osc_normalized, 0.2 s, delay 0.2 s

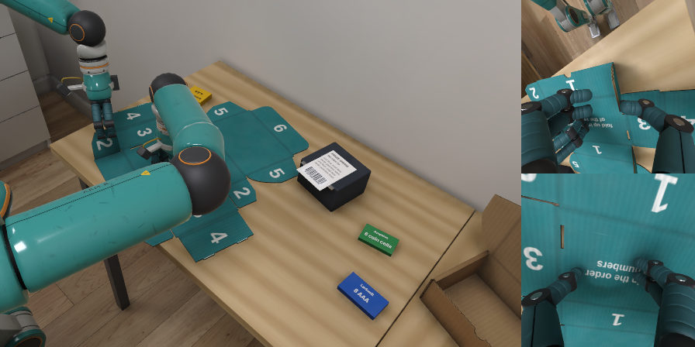R 509 18 19, 1 1 -100, -15 99 1, 72, tips 0 -45 146, 12 44 147, -12 44 147. L 430 178 69, -10 -27 -96, 38 88 -28, 34, tips 0 23 125, 12 -28 130, -12 -28 130. Base. Camera 168 -622 768, 48 51 -71, 78 -62 8

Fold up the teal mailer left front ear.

[0.000, 0.000, 0.000, 0.000, 0.000, 0.000, -0.16, 0.000, 0.000, 0.000, 0.000, 0.000, 0.000, 0.000, 0.000, 0.000, -0.009, -0.127, -0.085, 0.086, -0.035, 0.003, 0.42, 0.000, 0.021, 0.013, 0.000, 0.000, 0.000, 0.000, 0.000, 0.000, 0.000, 0.000, 0.000]
